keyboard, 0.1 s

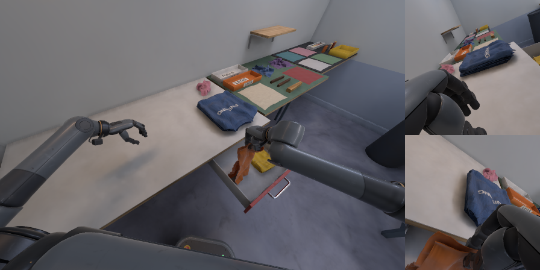R 209 497 378, 0 100 4, -27 -4 96, 0, tips 15 37 124, 24 49 124, 6 50 125, -13 47 121. L -290 491 415, 35 93 5, -56 26 -79, 29, tips 17 -24 124, 26 -69 125, 6 -69 124, -15 -69 121. Base. Head 9 49. Camera 1437, 0 75 66, 100 0 0

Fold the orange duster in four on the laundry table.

R> d2 r16 s4 k1 e2
